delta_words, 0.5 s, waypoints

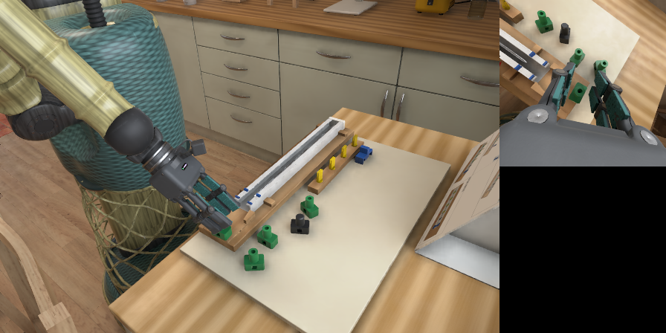R -95 491 525, 64 75 -19, -30 1 -96, 37. Base. Camera 587, -5 59 81, 100 8 0

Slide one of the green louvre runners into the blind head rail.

R right 0 close 23 B500500500
